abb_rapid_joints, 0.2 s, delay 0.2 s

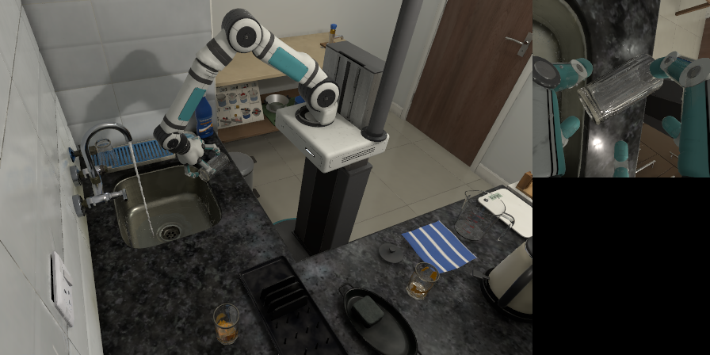R joints 10 45 102 -24 67 -128, 444 -165 933, -55 -27 -79, -64 75 19, 104, tips 0 -60 147, 56 -18 146, 35 48 147, -35 49 147, -57 -19 146. Torso joints 763. Base. Camera 797 886 1804, -39 -64 -66, -87 49 5
MoveAbsJ [10.5,45.3,101.9,-23.7,66.8,-128.4], vmax, fine, tool0;
g_MoveTo 103.6;
Set_thumb [0.0,-59.8,146.5];
Set_index [56.4,-18.4,146.3];
Set_middle [34.8,48.3,146.8];
Set_ring [-35.5,48.5,146.9];
Set_little [-56.9,-18.6,146.4];
Set_torso [763.2];
Set_base [0.0,0.0,0.0];

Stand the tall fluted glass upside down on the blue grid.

MoveAbsJ [9.8,49.0,101.1,-24.9,66.3,-126.2], vmax, fine, tool0;
g_MoveTo 103.8;
Set_thumb [0.0,-59.4,146.6];
Set_index [56.8,-18.5,146.3];
Set_middle [34.9,48.5,146.8];
Set_ring [-35.8,48.2,146.8];
Set_little [-57.6,-18.2,146.7];
